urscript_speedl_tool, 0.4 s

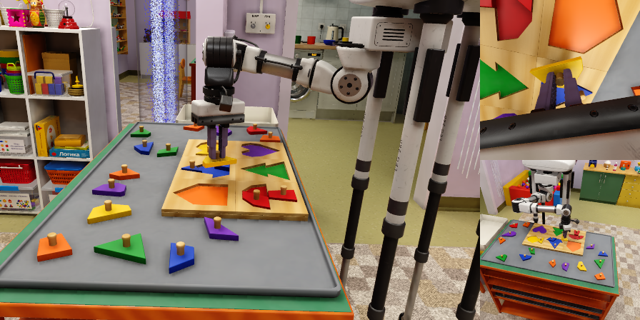R -40 297 865, 0 100 0, -90 0 -44, 13. Base. Camera 388, 1 34 94, 100 -4 0

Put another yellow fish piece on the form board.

speedl(in_tool([-0.227, -0.078, 0.002, -0.01, 0.01, 0.69]), a=5)
rq_move(255)
set_base([0.000, 0.000, 0.000])
